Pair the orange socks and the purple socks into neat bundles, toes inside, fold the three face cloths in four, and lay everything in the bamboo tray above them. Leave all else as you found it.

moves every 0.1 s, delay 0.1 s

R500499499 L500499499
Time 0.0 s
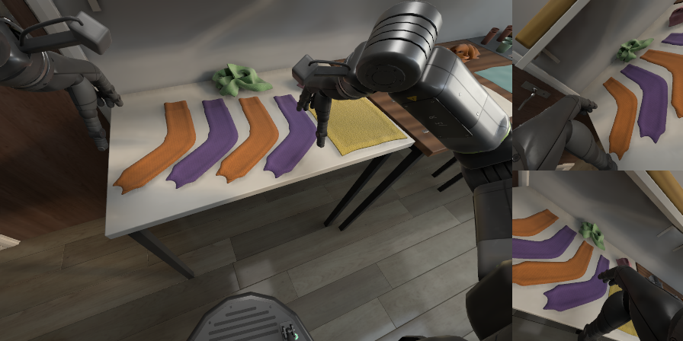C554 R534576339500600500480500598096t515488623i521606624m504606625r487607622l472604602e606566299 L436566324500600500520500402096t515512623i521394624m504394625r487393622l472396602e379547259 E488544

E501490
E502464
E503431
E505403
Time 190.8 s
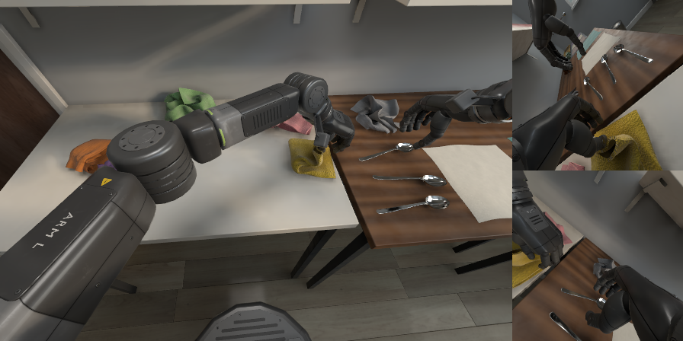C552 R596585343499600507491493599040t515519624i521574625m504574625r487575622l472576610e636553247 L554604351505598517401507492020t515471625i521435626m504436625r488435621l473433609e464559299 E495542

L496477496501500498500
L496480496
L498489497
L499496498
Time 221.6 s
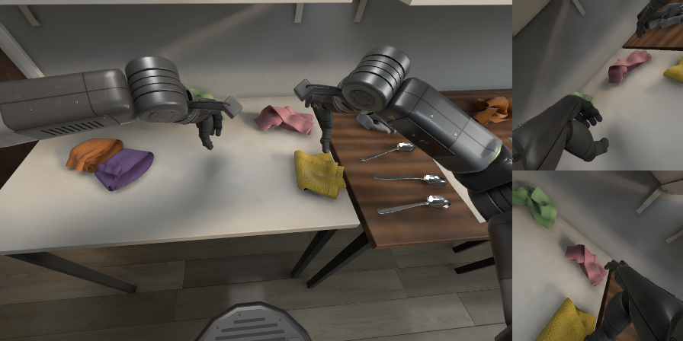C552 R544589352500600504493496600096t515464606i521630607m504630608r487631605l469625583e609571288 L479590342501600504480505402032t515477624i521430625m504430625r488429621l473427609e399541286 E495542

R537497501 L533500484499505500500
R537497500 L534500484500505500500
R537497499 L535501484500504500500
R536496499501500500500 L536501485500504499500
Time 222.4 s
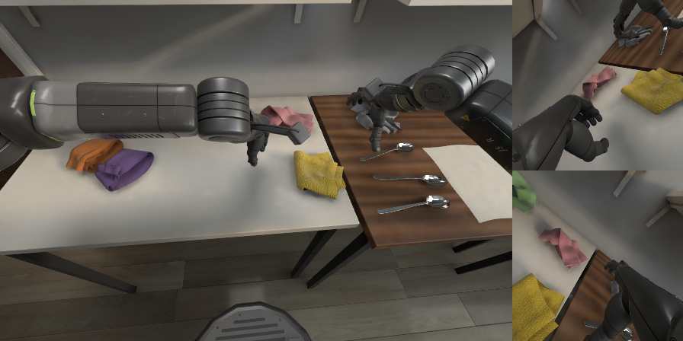C552 R572587353499600505492495600096t515464606i521630607m504630608r487631605l469625583e625566271 L507592331501600503469504405032t515477624i521430625m504430625r488429621l473427609e419540296 E495542

R527496497 L542504485500503500500
R525496497 L543504485500503500500
R523496497 L542505486500503499500e539502507
R522496497 L540506487500504499500e538502505
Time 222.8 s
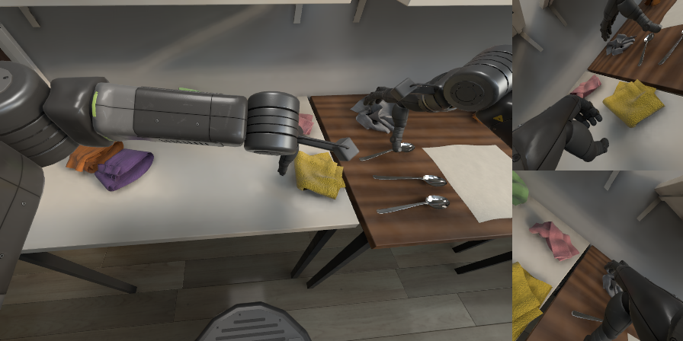C552 R582586352499600506492494599096t515464606i521630607m504630608r487631605l469625583e629564264 L524594326501600503465503406032t515477624i521430625m504430625r488429621l473427609e434541300 E495542

R522496497501501500500 L538507488e537506504
R521496497 L535509490500502500500e535518503
R521496497 L532509491500502500500e532521502
R520497497 L527509493
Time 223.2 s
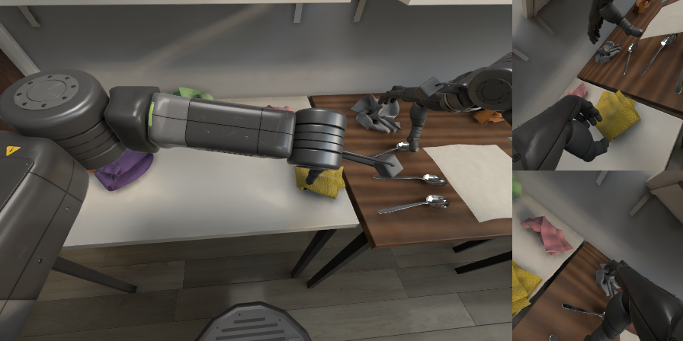C552 R591585351499600507493493599096t515464606i521630607m504630608r487631605l469625583e632561259 L538597322501600503461503408032t515477624i521430625m504430625r488429621l473427609e447546301 E495542

R520499497 L523510494501501499500
R519498497 L519510496
R520498497 L515512497
R518498496 L511516497e514517498
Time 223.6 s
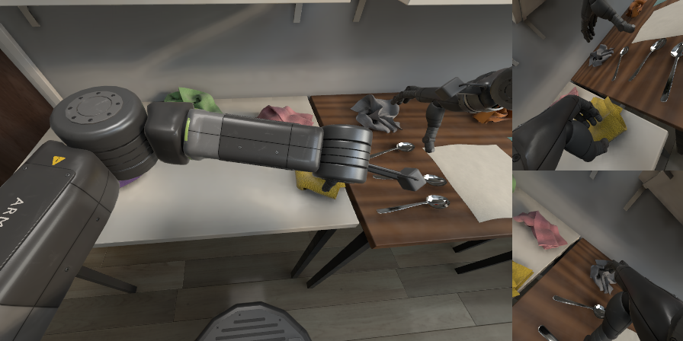C552 R599585350499600507493493600096t515464606i521630607m504630608r487631605l469625583e633559254 L546602320502600503461504408032t515477624i521430625m504430625r488429621l473427609e455549300 E495542

R517498496 L508518498e510524498
R510498497 L504513498e506520499
L501505499500500500500
hold
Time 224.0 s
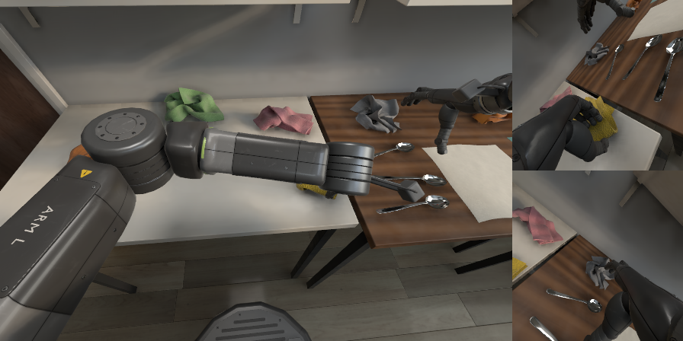C552 R603585349499600507493493600096t515464606i521630607m504630608r487631605l469625583e634558252 L549607320502600503461504408032t515477624i521430625m504430625r488429621l473427609e457556300 E495542

hold
L499498499
hold
hold
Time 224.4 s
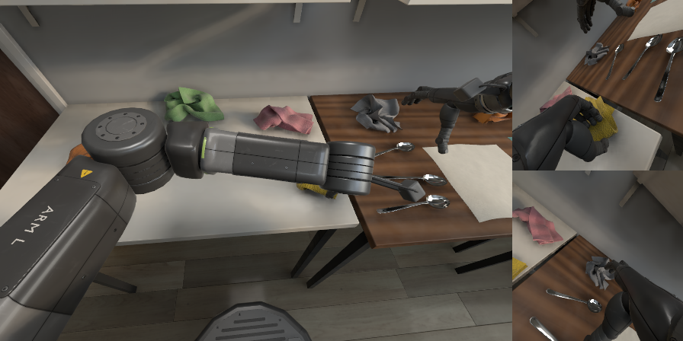C552 R603585349499600507493493600096t515464606i521630607m504630608r487631605l469625583e634558252 L549607320502600503461504408032t515477624i521430625m504430625r488429621l473427609e458556300 E495542

R498499499
hold
L498498499
hold
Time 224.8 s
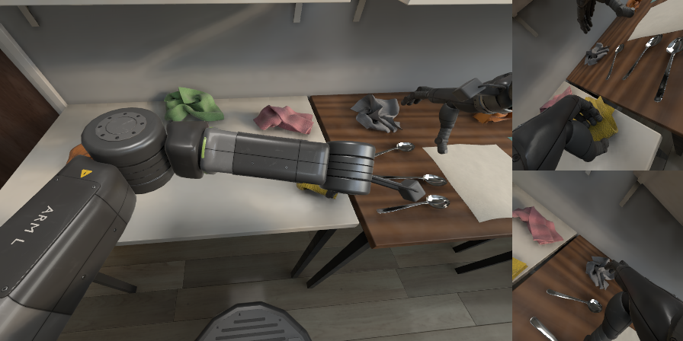C552 R603585349499600507493493600096t515464606i521630607m504630608r487631605l469625583e634558252 L548607320502600503461504408032t515477624i521430625m504430625r488429621l473427609e458556300 E495542

hold
hold
L499502499501500499500e501506499
L499504499503500499500e500512499
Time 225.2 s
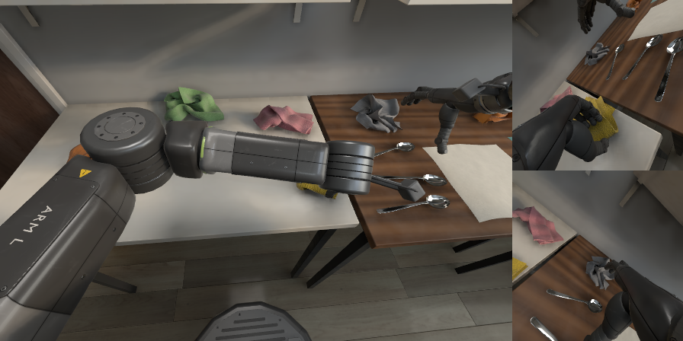C552 R603585349499600507493493600096t515464606i521630607m504630608r487631605l469625583e634558252 L548607320502600504461504408032t515477624i521430625m504430625r488429621l473427609e457556300 E495542

L499506498504501499500e499516499
L499507498505501498500e499516499
L499508498505500498500e499516498
L499508498505500498500e499516498
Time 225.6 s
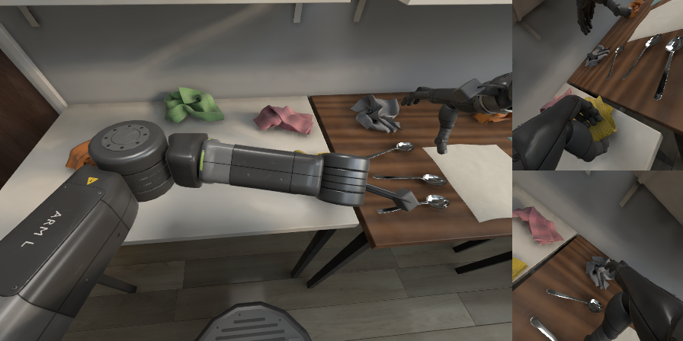C552 R603585349499600507493493600096t515464606i521630607m504630608r487631605l469625583e634558252 L548610320504599509460510409032t515477624i521430625m504430625r488429621l473427609e456562300 E495542

L499507498504500498500e499516497
L499506499504500498500e499515497
L499503499e500509498
hold
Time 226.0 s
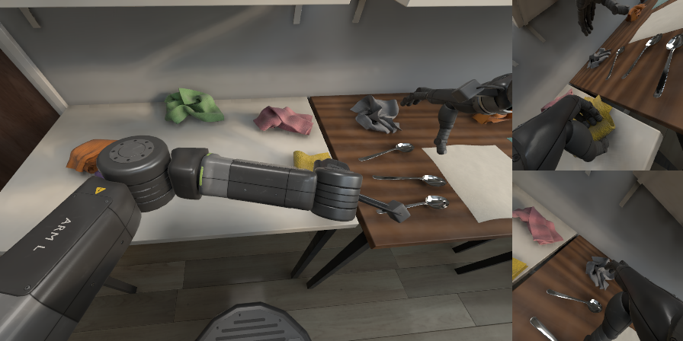C552 R603585350499600507493493600096t515464606i521630607m504630608r487631605l469625583e634558252 L548613320507599515461516410032t515477624i521430625m504430625r488429621l473427609e455568299 E495542

hold
hold
L499500500t500498500i500502500m500502500r500502500l500502500
Lt500496500i500504500m500504500r500504500l500504500
